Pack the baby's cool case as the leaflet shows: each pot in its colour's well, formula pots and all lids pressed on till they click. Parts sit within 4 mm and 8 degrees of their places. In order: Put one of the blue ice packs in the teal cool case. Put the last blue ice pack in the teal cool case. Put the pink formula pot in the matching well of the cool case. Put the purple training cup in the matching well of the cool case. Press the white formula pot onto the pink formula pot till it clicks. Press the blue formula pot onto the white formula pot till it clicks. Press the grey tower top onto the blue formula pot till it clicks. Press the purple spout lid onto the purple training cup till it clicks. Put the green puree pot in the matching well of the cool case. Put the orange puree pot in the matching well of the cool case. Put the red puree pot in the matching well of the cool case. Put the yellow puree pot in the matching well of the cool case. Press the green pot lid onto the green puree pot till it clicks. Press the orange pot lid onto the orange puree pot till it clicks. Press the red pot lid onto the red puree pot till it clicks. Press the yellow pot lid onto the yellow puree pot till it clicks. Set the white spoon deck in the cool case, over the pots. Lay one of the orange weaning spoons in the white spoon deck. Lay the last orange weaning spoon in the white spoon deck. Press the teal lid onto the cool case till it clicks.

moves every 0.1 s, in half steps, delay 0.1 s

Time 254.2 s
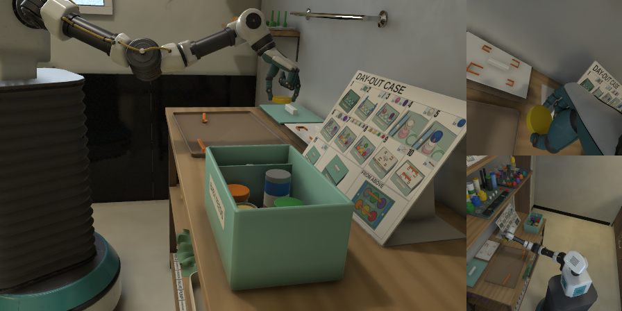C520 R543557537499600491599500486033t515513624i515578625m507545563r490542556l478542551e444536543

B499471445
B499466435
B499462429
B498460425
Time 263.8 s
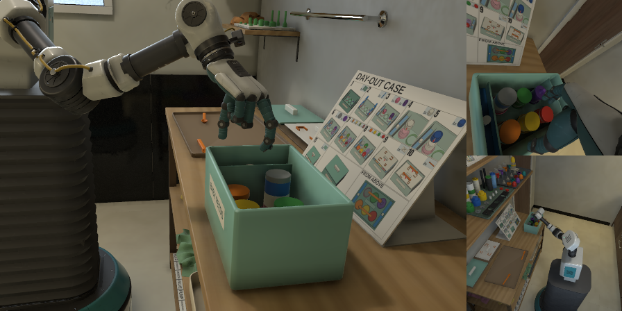C520 R511553426497600495581499442077t515501625i523594626m506594626r490541566l479539560e421540460

R483498596506496498500t500511500i500488500m500488500
R483498590t500510500i500489500m500488500
R485496575504498499500t500509500i500489500m500488500
R491496557t500509500i500495500m500494500
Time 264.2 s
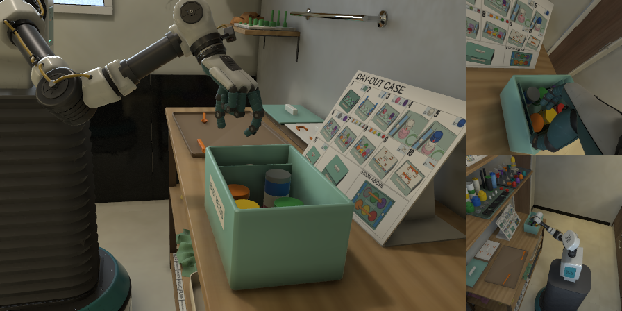C520 R508553446499600498582500443050t515513625i523579626m506578626r490540566l479539560e419547462

R493496529502498499500t500504500i500495500m500496500
R497496511t500504500i500496500
Rt501506499m500496499r500500499l500500499
Rt501515496i500492498m500492497r500500497l500500498
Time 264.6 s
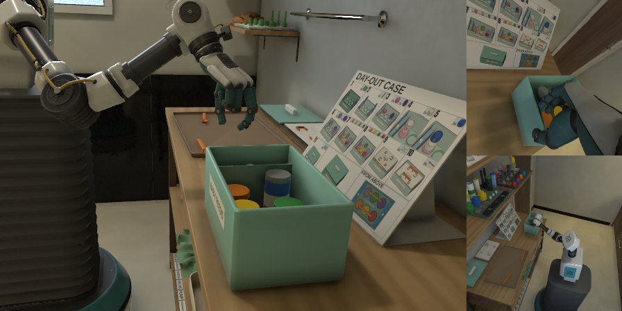C520 R507553453499600499583500444036t515520625i523573626m506571626r490540566l479539560e419549465

Rt500501500i500499500m500501500r499500500l501500500
Rr500500501l500500501
R499496502
hold
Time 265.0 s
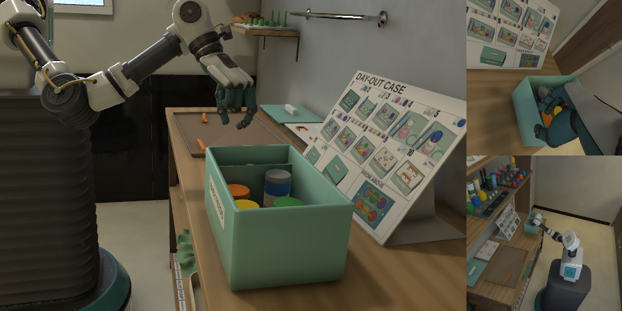C520 R507553453499600499583500444028t515526624i523569625m506569625r490540566l479539559e420549465

hold
Rt500499500
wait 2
B500499503
B501496510
B502491522
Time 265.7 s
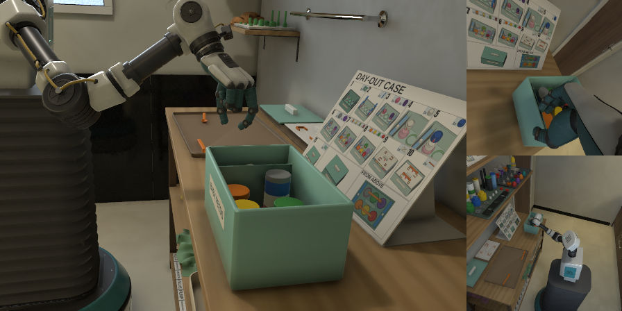C520 R508553454499600499583500445031t515523625i523570626m506571625r490540566l478539560e420549465

B502486534
B503482545
B504478554
B505475562
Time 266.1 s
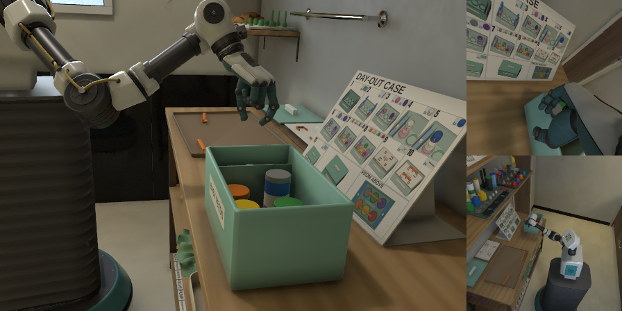C520 R521553465499600499589500454031t515523625i523570626m506571625r490540566l478539560e430549467

B506472571
B507470575
B507468580
B507468581
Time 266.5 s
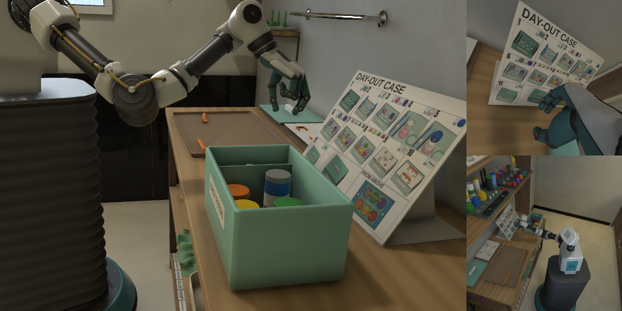C520 R541553492500600499596500474031t515523625i523570626m506571625r490540566l478539560e452549475

B507469580
R497494503 B507470577
B507471573
B506473568
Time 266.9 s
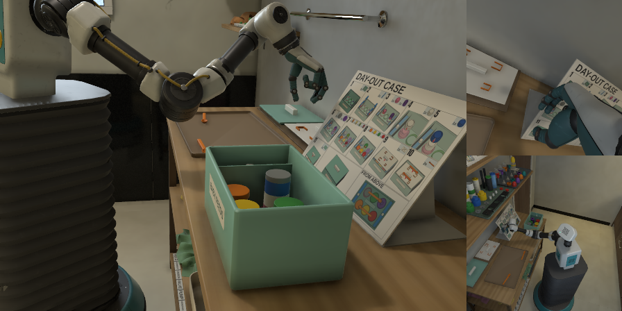C520 R558553526500600499600500496031t515523625i523570626m506571625r490540566l478539560e475549489

B505475563
B504479553
B503483543
B502487531
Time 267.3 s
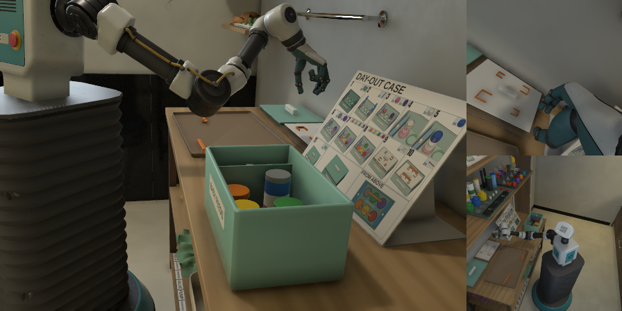C520 R565553554500600499599500514031t515523625i523570626m506571625r490540566l478539560e490549503

B501492520
B501497509
hold
hold
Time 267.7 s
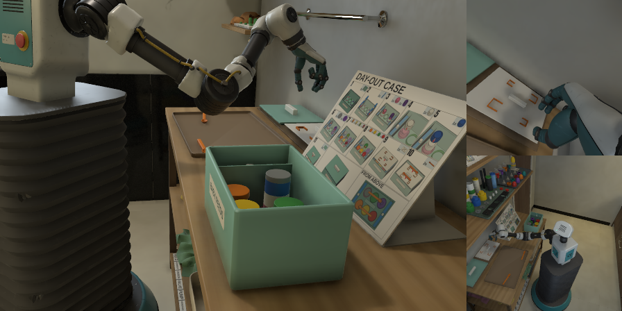C520 R565553562500600499598500519031t515523625i523570626m506571625r490540566l478539560e495549509

hold
hold
hold
hold
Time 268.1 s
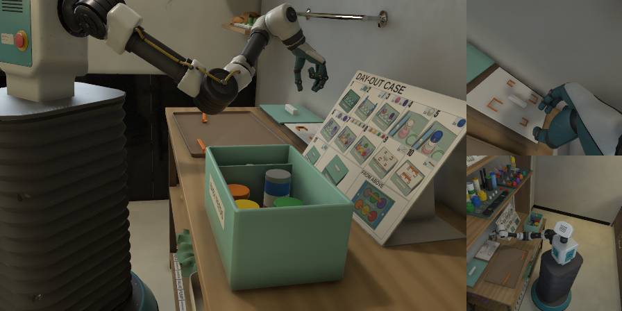C520 R565553562500600499598500519031t515523625i523570626m506571625r490540566l478539560e495549509

hold
R511518511
R529544523
R540566533
R547572537502498499500
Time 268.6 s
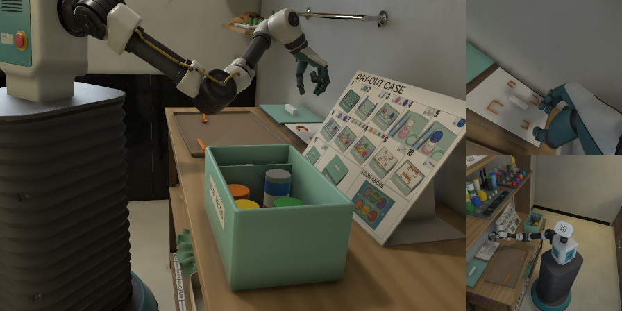C520 R568558564500600499598500519032t515523625i523570626m506571625r490540566l478539560e493551513

R548574539
R546570537
R535556530501500498500
R527542522
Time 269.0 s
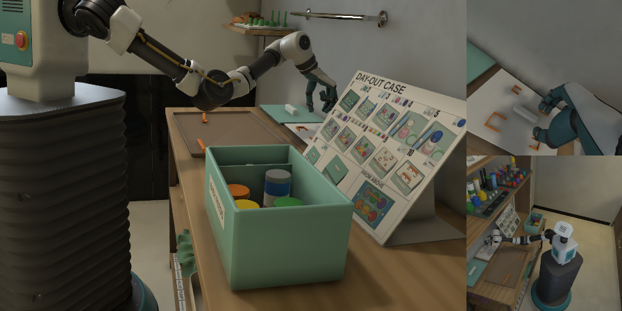C520 R579573572499600499598501520032t515523625i523570626m506571625r490540566l478539560e491551525

R513520511
R503504503
hold
R498496499
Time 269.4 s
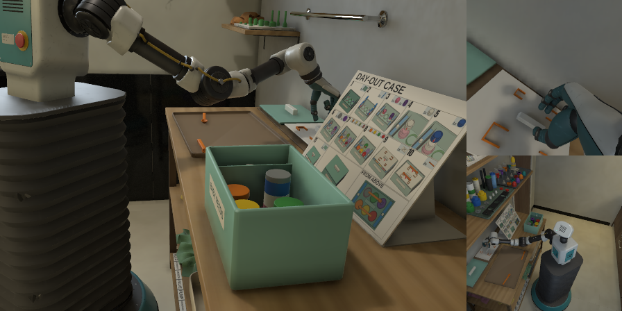C520 R583580575500600500598500520032t515523625i523570626m506571625r490540566l478539560e491550530

R498500499
R496522499
R496546499
R496550499
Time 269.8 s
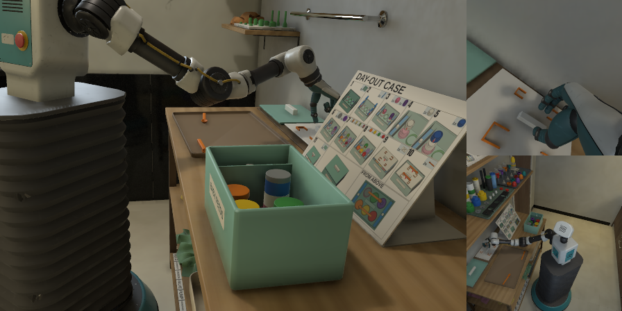C520 R583583575500600500598500520032t515523625i523570626m506571625r490540566l478539560e490550530

R498536501
R498516499
R496502499
hold
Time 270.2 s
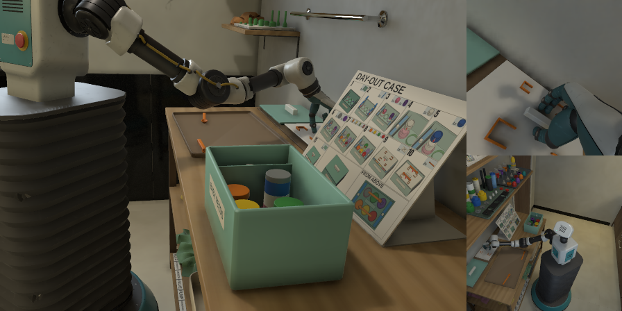C520 R583590575500600500598500520032t515523625i523570626m506571625r490540566l478539560e489552530

Rt500506500i500494500m500495500
hold
Rt500506500i500494500m500495500
Rt500505500i500494500m500495500
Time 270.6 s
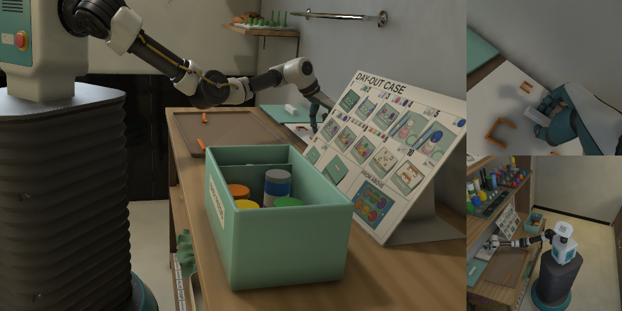C520 R583590575500600500598500520022t515528625i523564626m506566625r490540566l478539560e489552530

Rt500504500i500494500m500495500
Rt500505500i500494500m500495500
Rt500505500i500494500m500495500
Rt500500499i500499500m500495500
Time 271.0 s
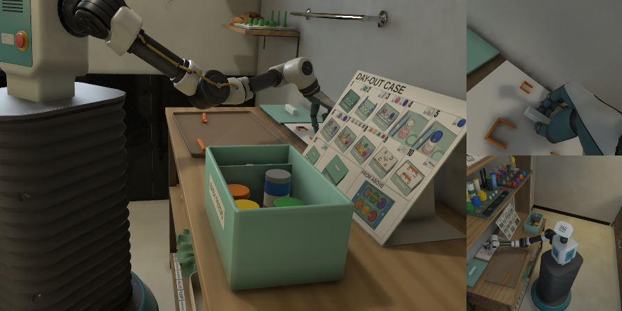C520 R583590575500600500598500520012t515533625i524559626m506560626r490540566l478539560e489552530

R498496499i500499499m500494500
Rt500507498i499494498m500499499
Rt501514497i499492498m500498498r500500498l501500498
Rt501516496r500500497
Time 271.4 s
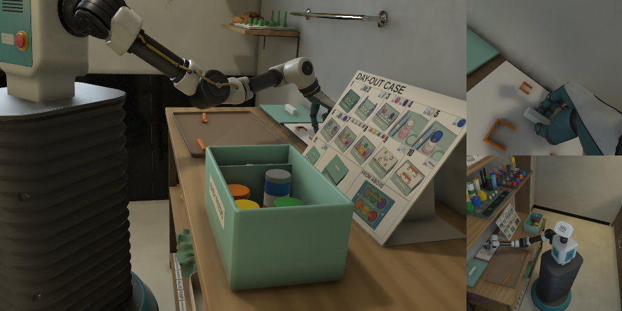C520 R583590575500600500598500520010t515532625i524557626m506558626r490540566l478539560e489552530

Rt501514496m500496498r500500497l501501497
Rt501512497i498492497r500500497
Rr500500497l501500498
Rr500500497l500500498
hold
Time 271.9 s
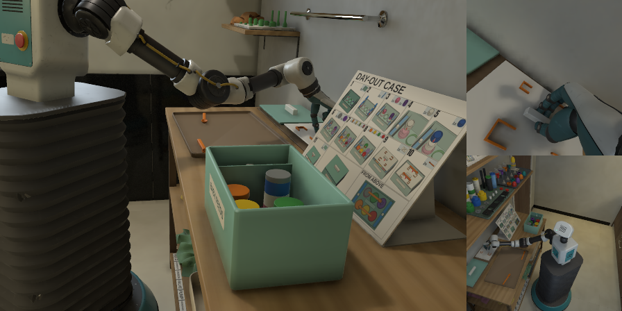C520 R583590575500600500598500520009t515533625i524557626m506558625r490540562l479540556e489552530

R498494499r500500497l500500498
R496480499
R491464496r500501498l500501498
R471448493502496499500
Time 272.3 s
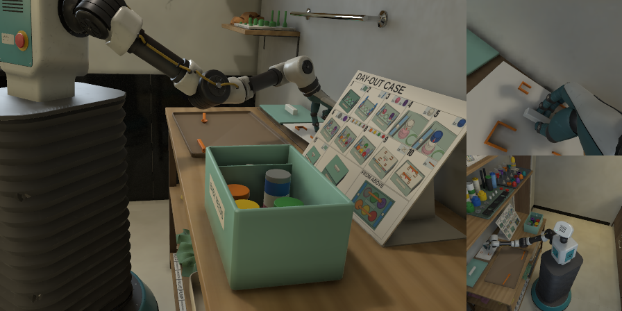C520 R583588575500600500598500519009t514533625i524557626m506558625r490540558l479540553e489552530

R445440488500494500500
R422438482500492500500r499501499l500501499
R409440479500490500500
R400442478501488502500
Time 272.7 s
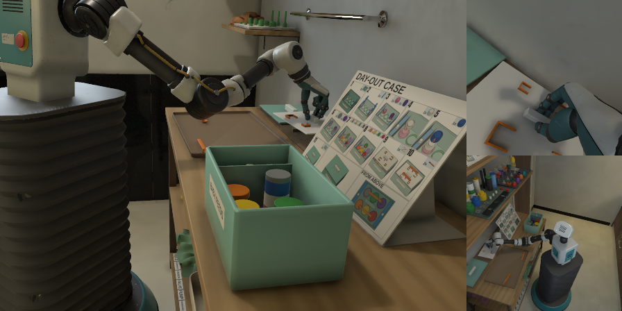C520 R571577572501600500597499524009t514533625i524557626m506558625r490541557l478541552e488557520

R397442479501488502500t502513496r500501499
R396440477499488502500
R399440478499488502500
R401442480501488502500
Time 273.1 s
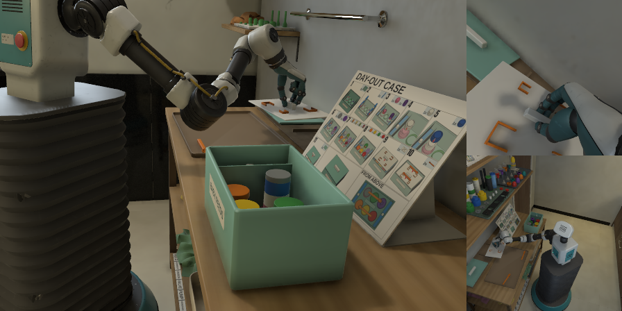C520 R551566567501600500595499532009t514533625i524557626m506559625r490542556l478542551e488559503

R401444480501488502500
R414450482499490502500
R434460487499492502500
R463478494
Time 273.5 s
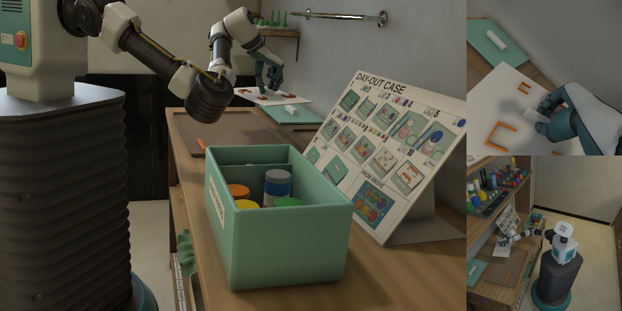C520 R532556563501600500592499539009t514533625i524557626m506559625r490542556l478542551e492548486

R484488500
hold
Rt503512496i499492497r500501499
hold
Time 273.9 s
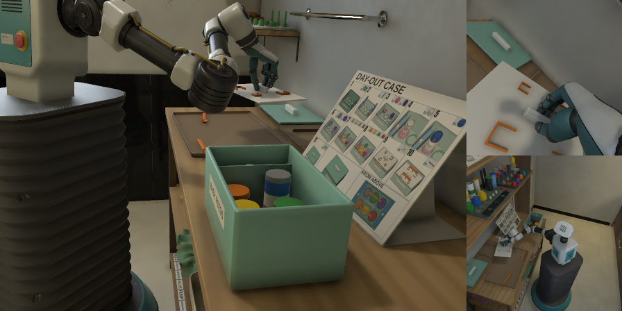C520 R529554563500600500592500540009t514533625i524557626m506559625r490542556l478542551e494540480

hold
hold
R497496503
hold
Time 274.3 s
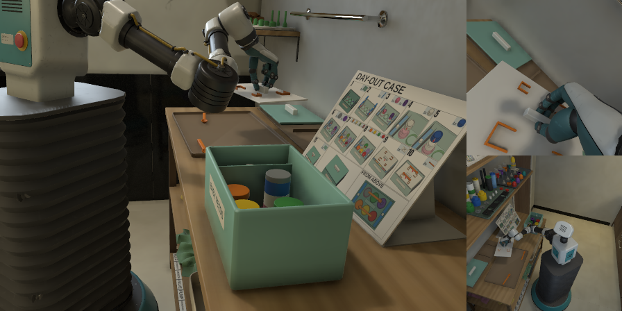C520 R529554563500600500592500540009t515533625i524557626m506559625r490543556l478542551e494540480

hold
hold
B499499499
B495497494
B488494486
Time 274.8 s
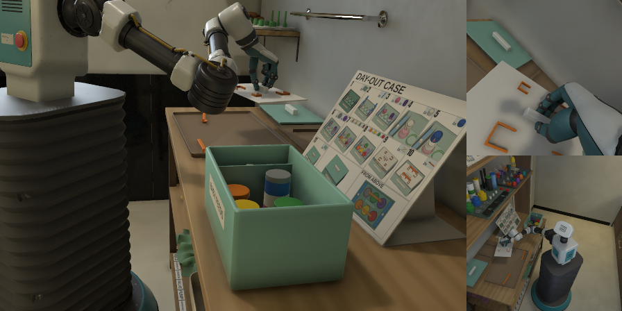C520 R529554563500600500592500540009t515533625i524557626m506559625r490543556l478542551e494541481

B480490478
B473487471
B468484465
B463482459
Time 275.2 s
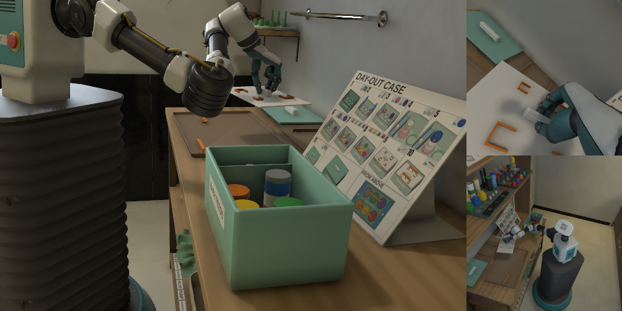C520 R531555546500600500594500534009t515533625i525557626m506559625r490543556l478542551e491540465

B458480453
Rt504512497 B455479450
B453478448
R497496503 B451477446
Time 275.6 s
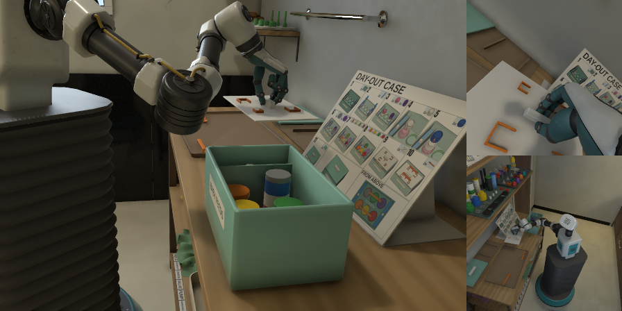C520 R530555508500600500598500522009t515533625i525557626m506559625r490543556l478542551e480541433

B451478446
B452478447
B454479449
B459480454
